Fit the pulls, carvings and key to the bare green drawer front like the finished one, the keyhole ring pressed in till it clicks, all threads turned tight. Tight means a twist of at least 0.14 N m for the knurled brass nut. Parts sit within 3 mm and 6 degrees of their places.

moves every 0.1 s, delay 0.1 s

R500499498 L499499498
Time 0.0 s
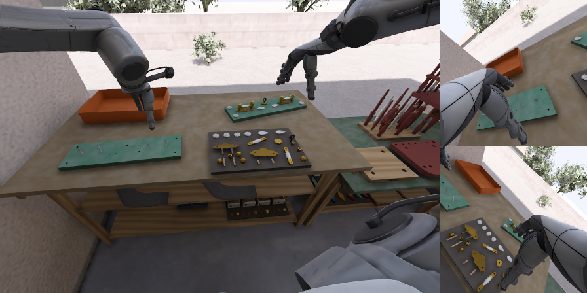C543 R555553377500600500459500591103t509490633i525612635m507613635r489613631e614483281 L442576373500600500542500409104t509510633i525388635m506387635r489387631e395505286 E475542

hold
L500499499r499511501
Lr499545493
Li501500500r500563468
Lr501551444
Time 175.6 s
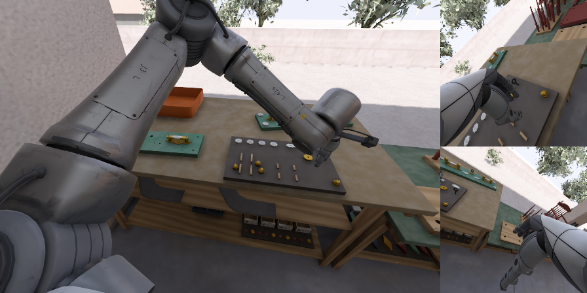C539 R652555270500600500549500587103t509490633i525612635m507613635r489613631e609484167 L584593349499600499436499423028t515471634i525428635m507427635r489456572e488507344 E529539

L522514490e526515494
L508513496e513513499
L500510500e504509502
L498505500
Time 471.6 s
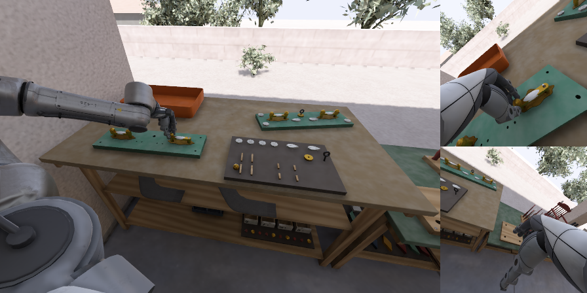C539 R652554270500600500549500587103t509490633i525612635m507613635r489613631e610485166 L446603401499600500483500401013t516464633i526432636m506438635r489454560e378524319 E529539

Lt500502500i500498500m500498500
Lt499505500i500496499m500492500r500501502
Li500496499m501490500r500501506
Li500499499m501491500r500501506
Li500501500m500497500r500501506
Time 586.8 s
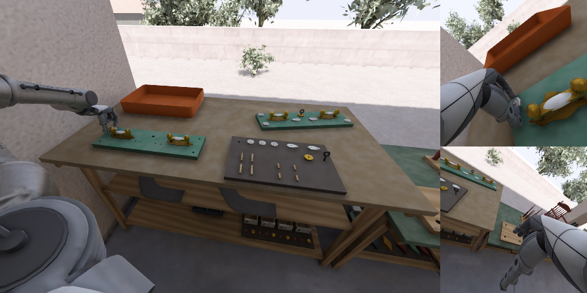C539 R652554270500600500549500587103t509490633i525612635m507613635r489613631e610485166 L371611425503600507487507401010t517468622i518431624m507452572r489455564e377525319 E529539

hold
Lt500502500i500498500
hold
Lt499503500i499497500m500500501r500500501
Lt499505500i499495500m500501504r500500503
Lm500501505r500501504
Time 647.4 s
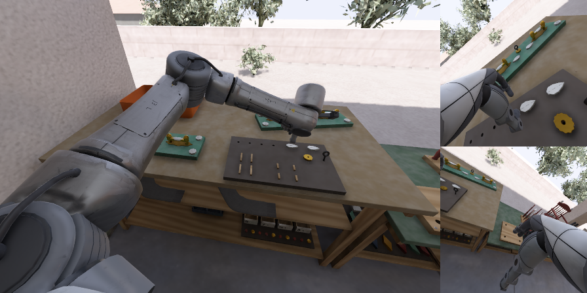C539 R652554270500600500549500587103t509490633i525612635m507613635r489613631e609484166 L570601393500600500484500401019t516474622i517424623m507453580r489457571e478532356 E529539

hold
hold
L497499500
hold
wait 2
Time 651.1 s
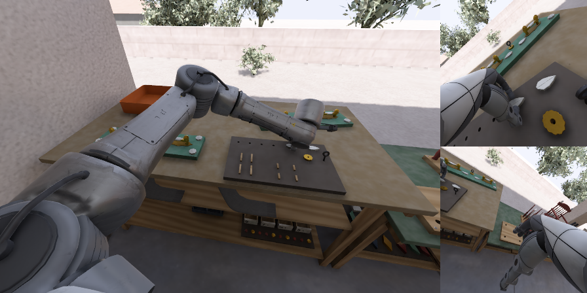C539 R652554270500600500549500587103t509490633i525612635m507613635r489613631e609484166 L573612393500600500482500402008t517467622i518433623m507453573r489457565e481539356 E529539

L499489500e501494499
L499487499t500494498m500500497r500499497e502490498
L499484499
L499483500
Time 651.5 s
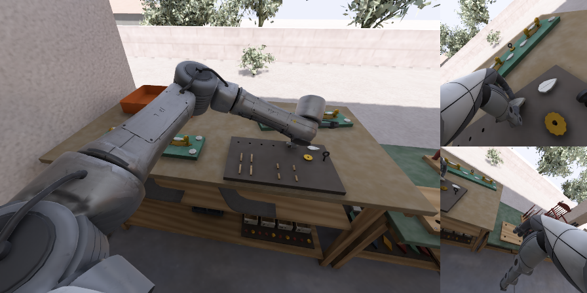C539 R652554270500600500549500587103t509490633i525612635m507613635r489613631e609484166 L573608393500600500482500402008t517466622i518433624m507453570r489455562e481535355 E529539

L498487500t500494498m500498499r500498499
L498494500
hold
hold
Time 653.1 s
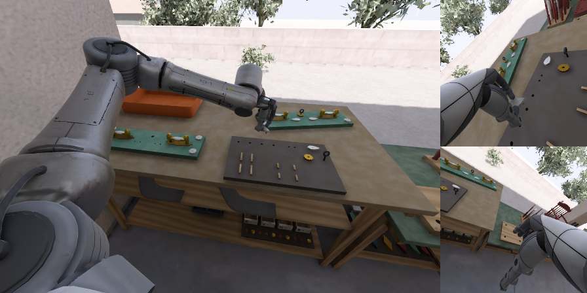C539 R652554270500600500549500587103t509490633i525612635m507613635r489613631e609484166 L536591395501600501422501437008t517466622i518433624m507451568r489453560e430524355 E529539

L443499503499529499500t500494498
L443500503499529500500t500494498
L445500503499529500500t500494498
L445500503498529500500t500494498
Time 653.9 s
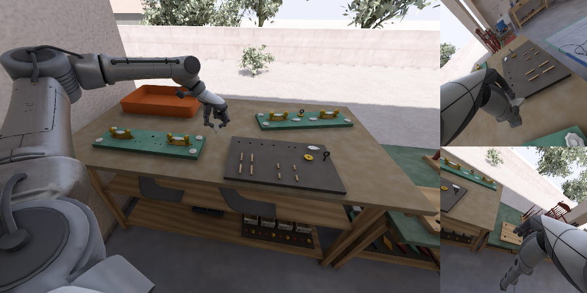C539 R652554270500600500549500587103t509490633i525612635m507613635r489613631e610484166 L489591398503600498402503517008t517466622i518433624m507451568r489453560e403529345 E529539

L446499502498529500500t500494498e500506501
L446499502499529501500t499494498e504507505
L445500502499529501500t499494498e505507505
L445500502498529501500t499494498
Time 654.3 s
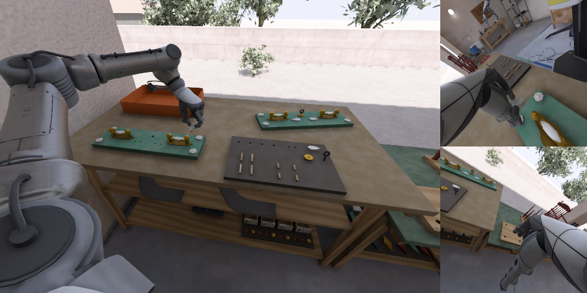C539 R652554270500600500549500587103t509490633i525612635m507613635r489613631e610484166 L466591399502600497418504556008t517466622i518433624m507451568r489453560e402531345 E529539

L445499502498529501500t499494498
L446500502498529502500t499494498
L447500502499529502500t499494498
L451500502499527502500t499494498e509503505
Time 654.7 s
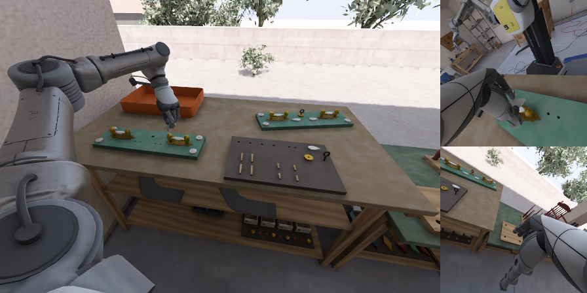C539 R652554270500600500549500587103t509490633i525612635m507613635r489613631e610484166 L443591400500600495448504585008t517466622i518433624m507451568r489453560e404534346 E529539

L454500501499525502500t499494498e511493505
L455502501499525502500t499494498e516481505
L451505502499527502500t499494498e518478504
L452511502500528502500t499494498e512488504
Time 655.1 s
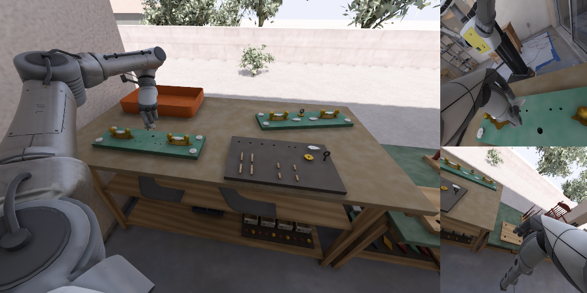C539 R652554270500600500549500587103t509490633i525612635m507613635r489613631e610484166 L422593401498600495483505598008t517466622i518433624m507451568r489453560e408528347 E529539

L457521501500527502500t499494498e503502502
L469526500500522502500t499494498e499509502
L484525500500513501500t499494498
L495519499500506501500t499494498
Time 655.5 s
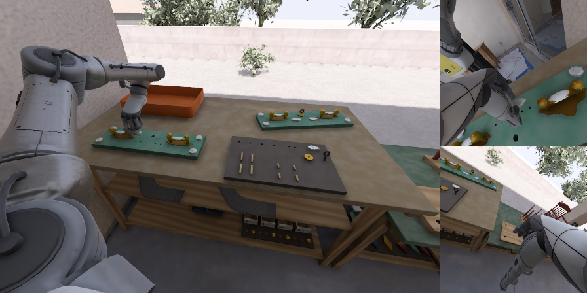C539 R652554270500600500549500587103t509490633i525612635m507613635r489613631e610484166 L409602402496600495514505599008t517466622i518433624m507451568r489453560e408529348 E529539

L500512499t499494498
L500506499t499494498
L500503499t499494498
Lt499494498
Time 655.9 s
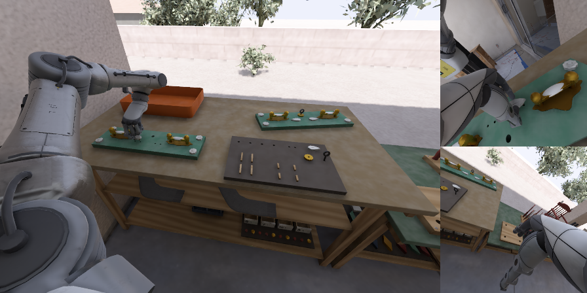C539 R652554270500600500549500587103t509490633i525612635m507613635r489613631e610484166 L409607402495600495515505599008t517466622i518433624m507451568r489453560e408531348 E529539

Lt499494498
Lt499494498
Lt499494498
Lt499494498
Lt499494498
Lt499494498
L501499498t499494498
Lt499494498
L501498498t499494498
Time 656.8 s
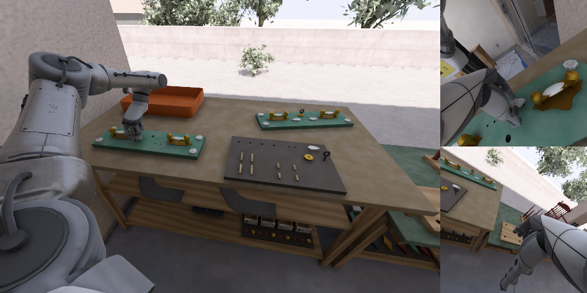C539 R652554270500600500549500587103t509490633i525612635m507613635r489613631e610484166 L409607402495600495515505599008t517466622i518433624m507451568r489453560e408531348 E529539

Lt499494498
Lt499494498
Lt499494498
Lt499494498
Lt499494498
Lt499494498
Lt499494498
Lt499494498
L500500499499498500500t498494498
L499500500499496501500t498494498
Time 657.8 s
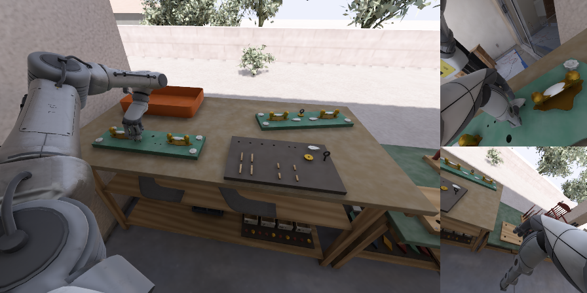C539 R652554270500600500549500587103t509490633i525612635m507613635r489613631e610484166 L409607402495600495514506599008t517466622i518433624m507451568r489453560e409532348 E529539

L499501500499497501500t498494498
L499502499t498494498
L500503498t498494498
L500504498t498494498
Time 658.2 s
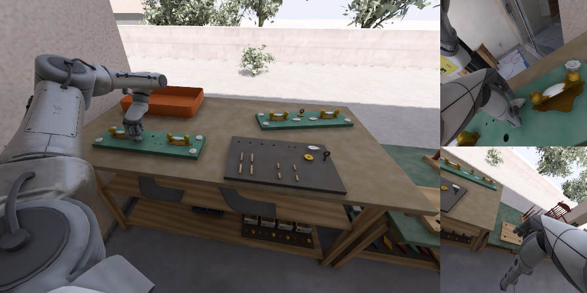C539 R652554270500600500549500587103t509490633i525612635m507613635r489613631e610484166 L409608402494600494512507599008t517466622i518433624m507451568r489453560e410533349 E529539

L500504499t498494498
L500503499t498494498
L500503499t498494498
L500503499t498494498
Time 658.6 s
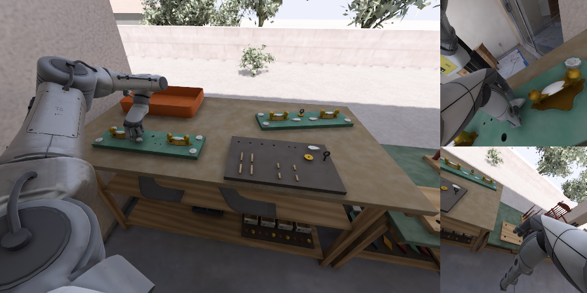C539 R652554270500600500549500587103t509490633i525612635m507613635r489613631e610484166 L409610402494600494512507599009t517467622i518433624m507451568r489453560e410534349 E529539

Lt498494498
Lt498494498
Lt498494498
Lt498494498
Lt499495499i501504499
Lt499498499i500502499
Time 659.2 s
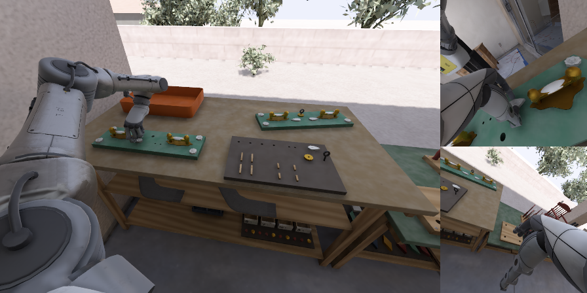C539 R652554270500600500549500587103t509490633i525612635m507613635r489613631e610484166 L409610402494600494512507599008t517467622i518433624m507451568r489453560e410534350 E529539

Lt500501500i500499500
hold
Lt500502500i500499500
Lt499504500i499496500m500501504r500502503
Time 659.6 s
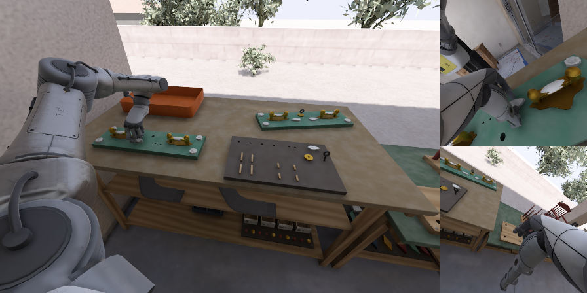C539 R652554270500600500549500587103t509490633i525612635m507613635r489613631e610484166 L409610402494600494512507599010t517467622i518432624m507451568r489453560e410534350 E529539

Lt499505500i499494500m500502507r500503507
Lm500502508r500503507
Lm500500506r500501506
Lm500500505r500500504
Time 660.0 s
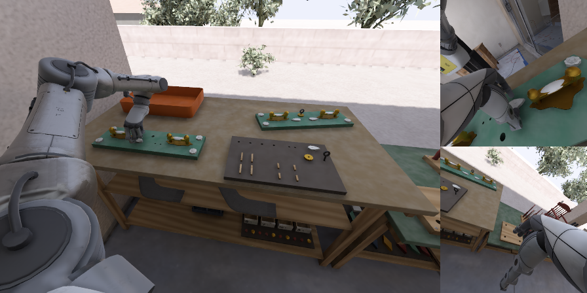C539 R652554270500600500549500587103t509490633i525612635m507613635r489613631e610484166 L409610402494600494512507599016t516472622i517426624m507453576r489457568e410534350 E529539

hold
L500493498
L500486498500499500500r500500501
L502476499500491499500
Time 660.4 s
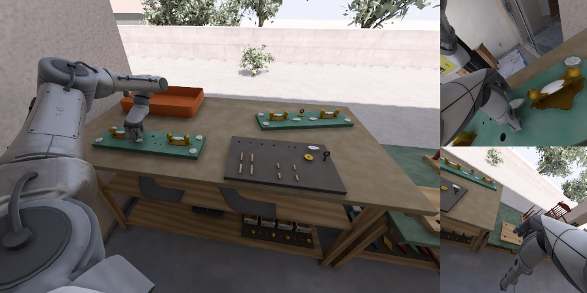C539 R652554270500600500549500587103t509490633i525612635m507613635r489613631e610484166 L409609401494600494512507599017t516472622i517426624m507453580r489457571e409533349 E529539

L505470499501481499500e502490499
L511470498501472500500e502489499
L518475497501466500500e498490497
L525482497501463499500e493491495
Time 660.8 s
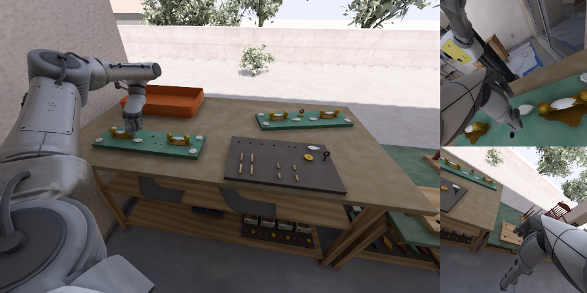C539 R652554270500600500549500587103t509490633i525612635m507613635r489613631e610484166 L413597401496600494480506598017t516472622i517426624m507453580r489457571e408528348 E529539

L528487497501463499500e488490491
L530491497501463499500e483489487
L531494496501463499500e479488483
L532496496501463499500
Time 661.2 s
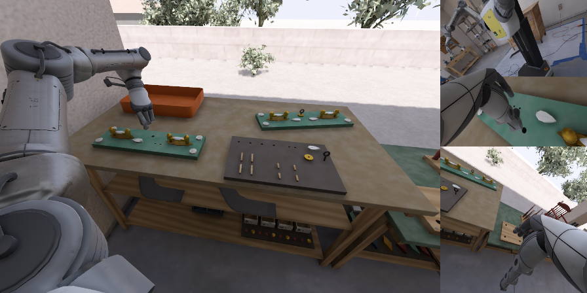C539 R652554270500600500549500587103t509490633i525612635m507613635r489613631e610484166 L425593401500600494432504573017t516472622i517426624m507453580r489457571e401523342 E529539

L532498496501463499500
L532499496502463499500
L532499496502463500500
L531499496502463500500
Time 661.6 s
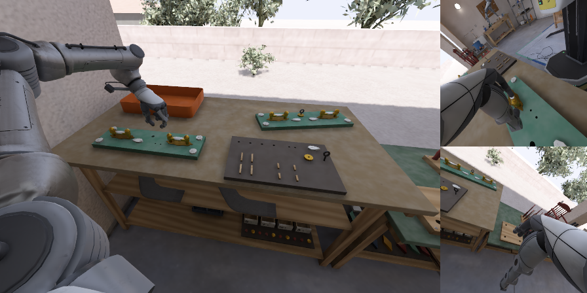C539 R652554270500600500549500587103t509490633i525612635m507613635r489613631e610484166 L438592400502600496404503528017t516472622i517426624m507453580r489457571e390519332 E529539

L531499496502462500500e481493478
L531500496502462500500
L532499496502463500500
L531499496502466500500
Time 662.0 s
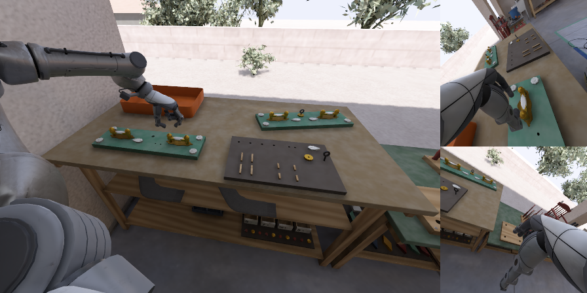C539 R652554270500600500549500587103t509490633i525612635m507613635r489613631e610484166 L451593399501600498404501472017t516472622i517426624m507453580r489457571e383517324 E529539

L529499497502469500500
L528499497502470500500
L528499496502471500500
L528499495501470500500e510504513
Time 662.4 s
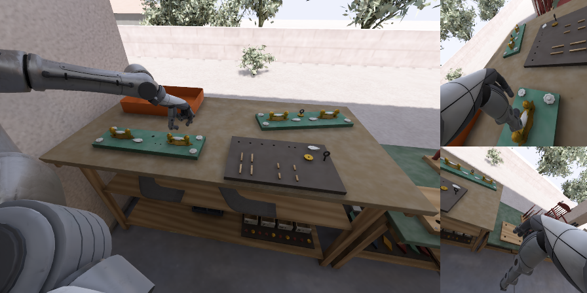C539 R652554270500600500549500587103t509490633i525612635m507613635r489613631e610484166 L463592399501600499427500432017t516472622i517426624m507453580r489457571e384517324 E529539

L531500496501467500500e516504520
L533500497501465500500
L540499497501469500500
L546499496501476500500
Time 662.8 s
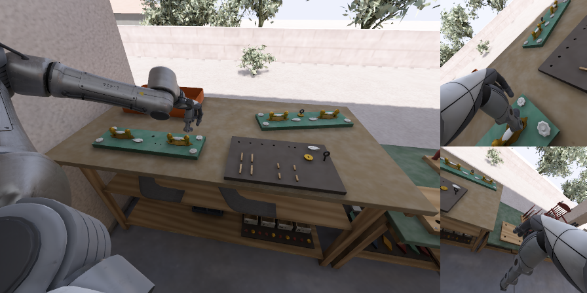C539 R652554270500600500549500587103t509490633i525612635m507613635r489613631e610484166 L477592397500600499467500406017t516472622i517426624m507453580r489457571e394517334 E529539

L553499495501486500500
L555499495e551493529
L555498495
L555498495
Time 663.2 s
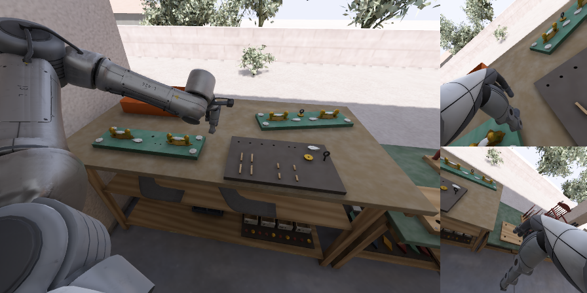C539 R652554270500600500549500587103t509490633i525612635m507613635r489613631e609484166 L499593396500600500484500401017t516472622i517426624m507453580r489457571e415515347 E529539

L555499496
L555500496e554498515
L555499495
L555498495500500500500
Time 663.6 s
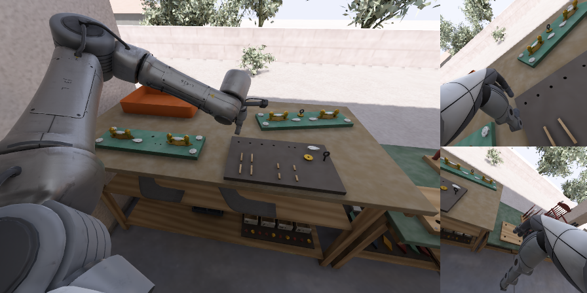C539 R652554270500600500549500587103t509490633i525612635m507613635r489613631e609484166 L523592394500600500484500401017t516472622i517426624m507453580r489457571e437514353 E529539

L554499495
L554499495e554503503
L554499496e554504500
L555498496e554506497
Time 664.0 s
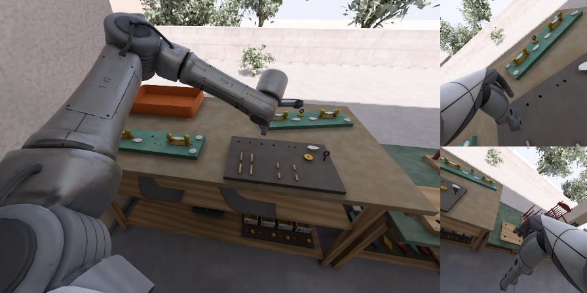C539 R652554270500600500549500587103t509490633i525612635m507613635r489613631e609484166 L547592392499600499484499401017t516472622i517426624m507453580r489457571e460515355 E529539

L554499496e554510495
L554499496e554512492
L554499496e554512488
L553499496e553514485
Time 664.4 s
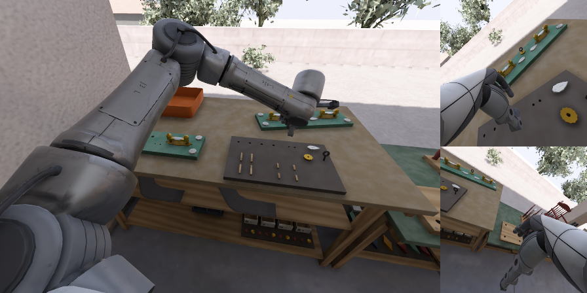C539 R652554270500600500549500587103t509490633i525612635m507613635r489613631e609484166 L571592391499600499484499401017t516472622i517426624m507453580r489457571e483519351 E529539

L547500496e548516484
L538502497e540516484
L521506499
L506509500
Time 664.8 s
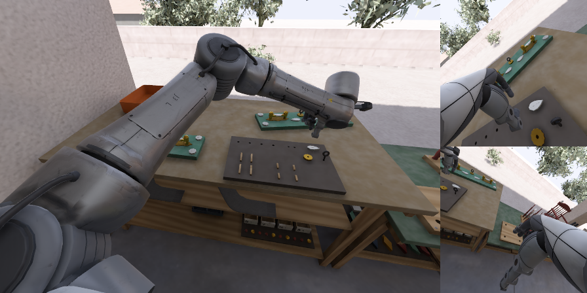C539 R651554270500600500549500587103t509490633i525612635m507613635r489613631e608484166 L590593389499600499484499401017t516472622i517426624m507453580r489457571e499525345 E529539

L498507501
L497503501
hold
hold
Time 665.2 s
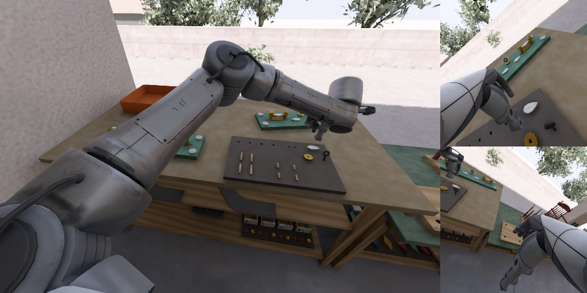C539 R651554270500600500549500587103t509490633i525612635m507613635r489613631e609484166 L591596390500600500484500401017t516472622i517426624m507453580r489457571e500526346 E529539

hold
hold
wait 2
L498499500
L497499500
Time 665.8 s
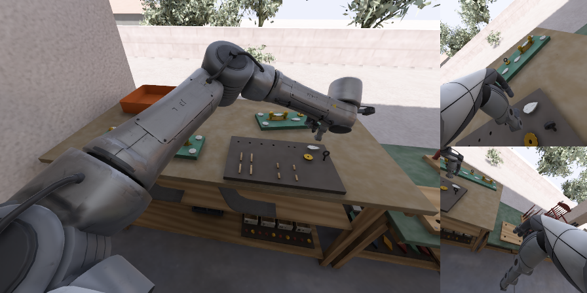C539 R651554270500600500549500587103t509490633i525612635m507613635r489613631e609484166 L591596390500600500484500401017t516472622i517426624m507453580r489457571e499526346 E529539

hold
hold
hold
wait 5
L503501499t500501500i500499500
